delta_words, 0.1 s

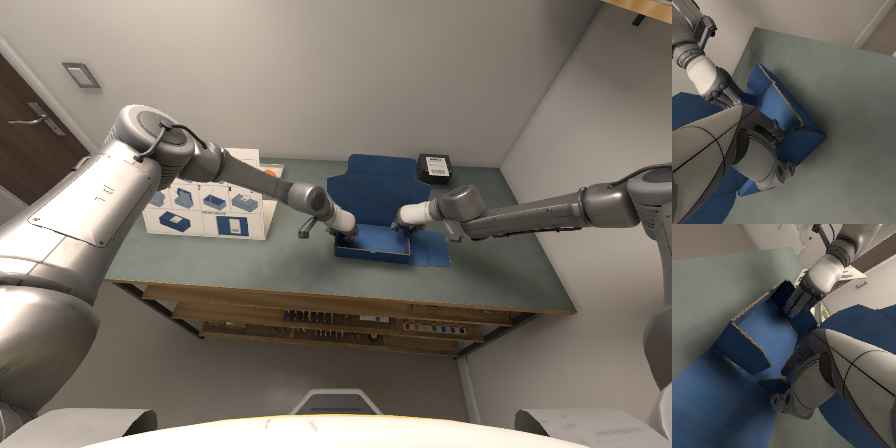R 228 657 512, 4 95 31, -99 -1 16, 18, tips 15 27 134, 16 75 135, 7 47 75, -11 43 69. L 9 662 497, -11 93 36, -98 -16 12, 20, tips 17 -38 132, 26 -75 135, 7 -73 134, -11 -47 60. Base. Head 0 50. Camera 701, 0 77 63, 100 0 0

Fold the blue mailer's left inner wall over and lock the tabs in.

R right 0 open 1t500500500i500500500m500500503r500500502 L down 1 tipaway 0 close 14t497473487i498515496m499511496r500500500 B500500500
